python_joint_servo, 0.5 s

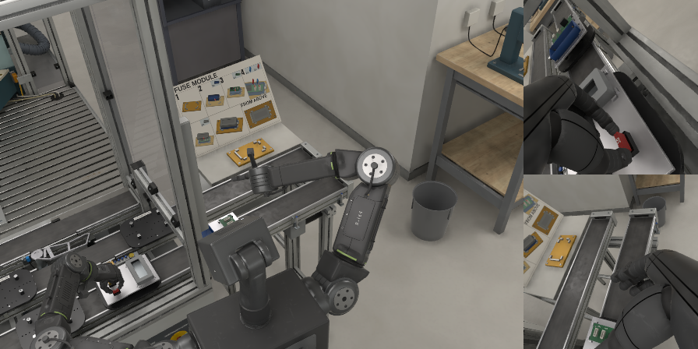R joints -24 137 41 125 -102 65 4, 526 -204 353, 75 39 -53, 17 -89 -42, 81, tips 13 -10 103, 18 89 104, 3 90 105, -11 90 102, -24 88 86. L joints 71 50 -78 71 113 -66 -74, 572 255 64, 7 1 -100, -9 100 0, 7, tips 12 -25 105, 13 -54 106, 5 -37 62, -8 -34 55, -18 -33 50. Torso joints 860. Base. Camera -570 241 1420, 68 -30 -67, -45 -89 -6
right.servo_j([-0.422, 2.396, 0.710, 2.187, -1.773, 1.142, 0.074])
right.gripper.move(0.081)
right.move_thumb(0.013, -0.010, 0.103)
right.move_index(0.018, 0.089, 0.104)
right.move_middle(0.003, 0.090, 0.105)
right.move_ring(-0.011, 0.090, 0.102)
right.move_little(-0.024, 0.088, 0.086)
left.servo_j([1.239, 0.870, -1.354, 1.247, 1.974, -1.159, -1.298])
left.gripper.move(0.007)
left.move_thumb(0.012, -0.025, 0.105)
left.move_index(0.013, -0.054, 0.106)
left.move_middle(0.005, -0.037, 0.062)
left.move_ring(-0.008, -0.034, 0.055)
left.move_little(-0.018, -0.033, 0.050)
torso.move(0.860)
base.move(0.000, 0.000, 0.000)

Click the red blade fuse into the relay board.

left.servo_j([1.256, 0.881, -1.349, 1.266, 1.972, -1.174, -1.278])
left.gripper.move(0.000)
left.move_thumb(0.013, -0.039, 0.100)
left.move_index(0.015, -0.041, 0.101)
left.move_middle(0.005, -0.037, 0.057)
left.move_ring(-0.008, -0.034, 0.051)
left.move_little(-0.017, -0.033, 0.048)
